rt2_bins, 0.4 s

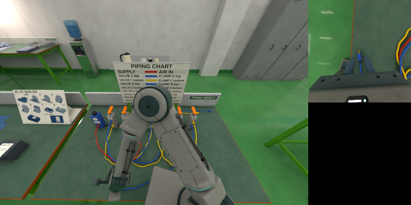R 21 401 49, -16 30 -94, 92 40 -3, 29. Base. Camera 4 173 764, 70 20 -69, 27 -96 0

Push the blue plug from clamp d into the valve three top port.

0 127 129 108 128 126 130 187 128 128 128
